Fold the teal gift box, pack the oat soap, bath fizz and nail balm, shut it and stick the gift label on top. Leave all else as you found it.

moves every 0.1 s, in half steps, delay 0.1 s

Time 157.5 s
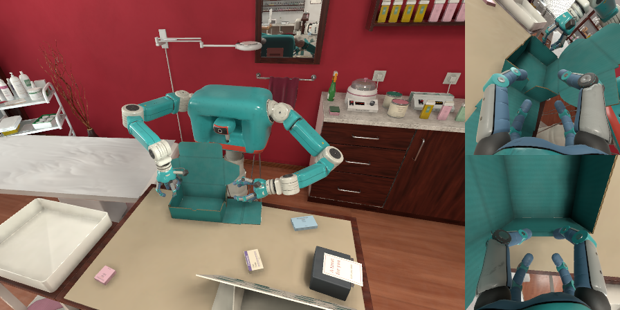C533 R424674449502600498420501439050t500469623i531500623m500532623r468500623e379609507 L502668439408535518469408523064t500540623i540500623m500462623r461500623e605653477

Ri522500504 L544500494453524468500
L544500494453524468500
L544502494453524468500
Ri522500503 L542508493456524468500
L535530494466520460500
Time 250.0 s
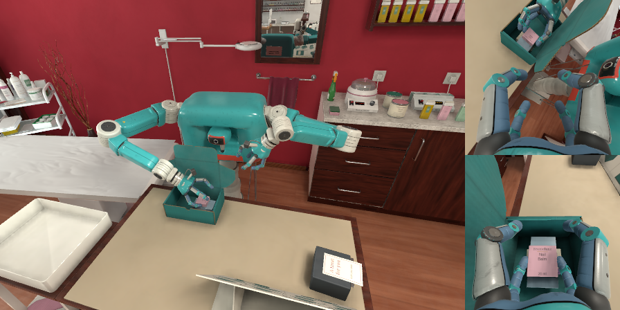C533 R463676442579559482444557440076t500451623i549500623m500541622r459500622e361617480 L508637451440578520425437523066t500540623i539500623m500461623r460500623e607618458

Rm500488498r512500498
Rm500489498r511500498
Rm500491499r509500499
Rm500492499r508500499
Rm500493499r506500499
Rm500495500r505500500
Rm500496500r504500500
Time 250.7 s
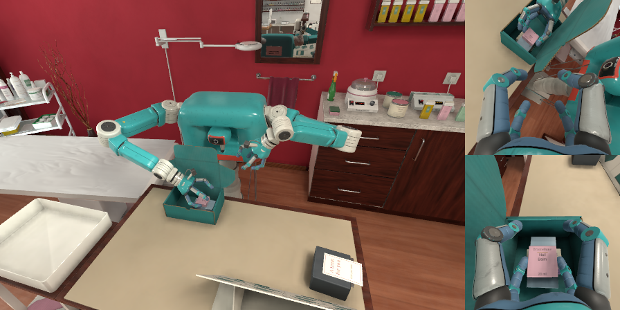C533 R463676442579559482444557440077t500451623i549500623m500542623r458500623e361617480 L508637451440578520425437523066t500540623i539500623m500461623r460500623e607618458

Rm500497500r503500500
Rm500498500r502500500
Rm500499500r501500500
Rm500501500r499500500
Rm500502500r499500500
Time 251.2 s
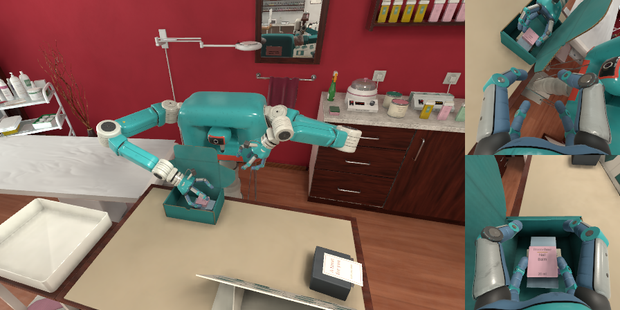C533 R463676442579559482444557440079t500451623i549500623m500544623r456500623e361617480 L508637451440578520425437523066t500540623i539500623m500461623r460500623e607618458

Rm500503500r498500500
Rm500503500r497500500
Rm500503500r496500500
Rm500503500r496500500
hold
Rm500502500
hold
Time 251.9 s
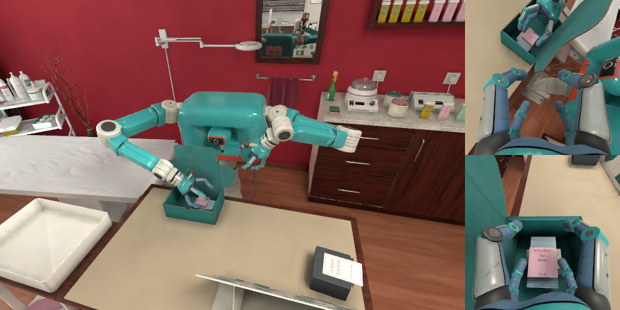C533 R463676442579559482444557440084t500451623i549500623m500549623r451500623e361617480 L508637451440578520425437523066t500540623i539500623m500461623r460500623e607618458

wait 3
R501500501
hold
hold
R499496501
hold
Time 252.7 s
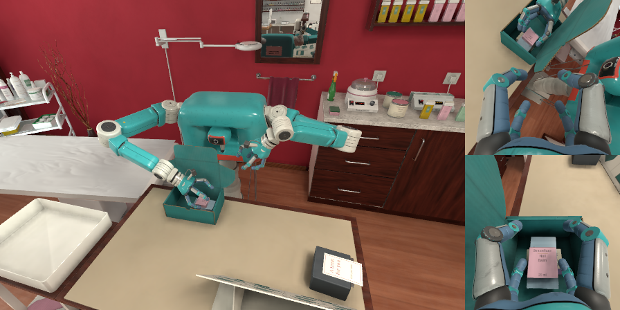C533 R463677442579559482444557440084t500451623i549500623m500549623r451500623e361617480 L508637451440578520425437523066t500540623i539500623m500461623r460500623e607618458

R499490501
R501470501e497482503
R500446500e495466506
R497420500e491458513
R480416498500498500500e476472526 Le500498500
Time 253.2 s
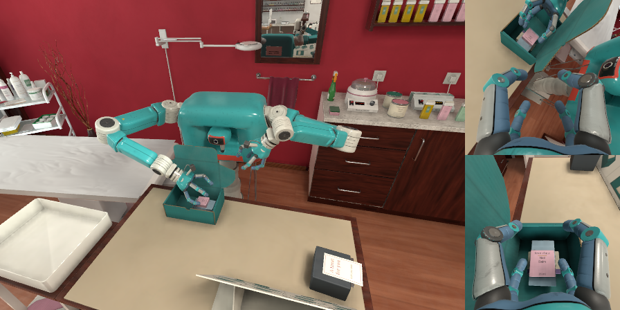C533 R462664441579559482444557440084t500451623i549500623m500549623r451500623e359611482 L508637451440578520426437523066t500540623i539500623m500461623r460500623e607619458

R447436495497494500500e454504547
R418462492496490499500e444526557
R406472490496490499500e450526560
R405472488496490499500e458520557
R408474488496490499500
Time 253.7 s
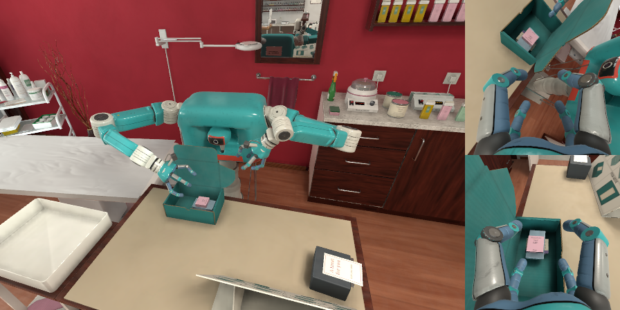C533 R442655439580558486448555434084t500451623i549500623m500549623r451500623e347614496 L508637451440578520426437523066t500540623i539500623m500461623r460500623e607618458

R405472488496490499500
R406474490497490500500
R406474487497488500500
R406474487496488499500
R419478490496492499500e492494517
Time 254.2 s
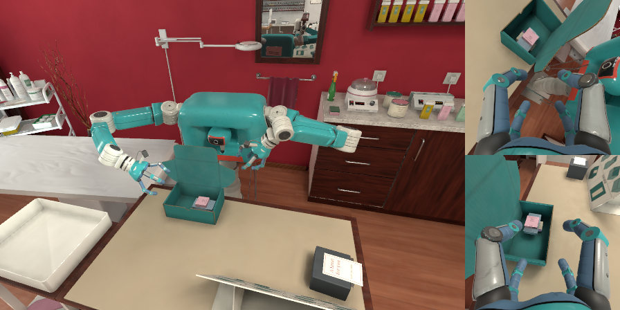C533 R416648436582557492456553428084t500451623i549500623m500549623r451500623e342615506 L508637451440578520426437523066t500540623i539500623m500461623r460500623e607618458

R457488496
hold
hold
hold
B498500497
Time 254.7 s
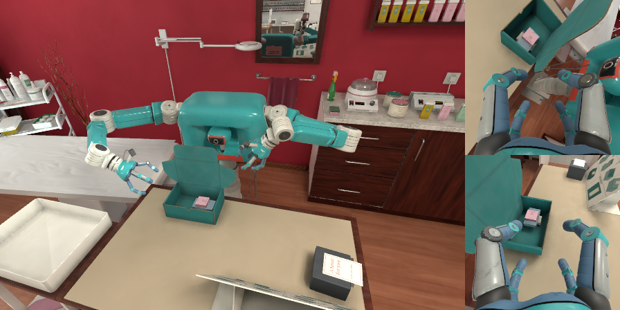C533 R411647435582557493457553427084t500451623i549500623m500549623r451500623e342614507 L508637451440578520425437523066t500540623i539500623m500461623r460500623e607618458

B492500485
B483500467
R498494509 L499496507 B477500455
B478499454
B484497463
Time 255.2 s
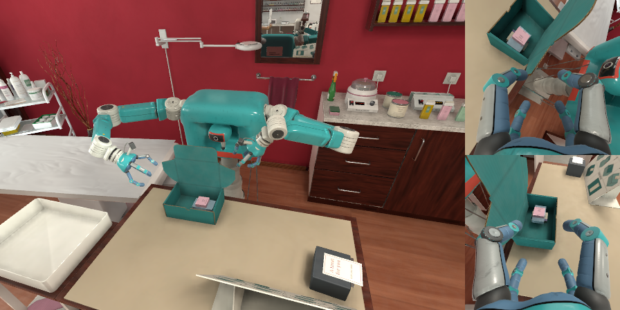C533 R404646452580557485450552431084t500451623i549500623m500549623r451500623e342614529 L503637458443578525428437530066t500540623i539500623m500461623r460500623e601618455

hold
hold
R504498498 L503498500
R503496503
hold
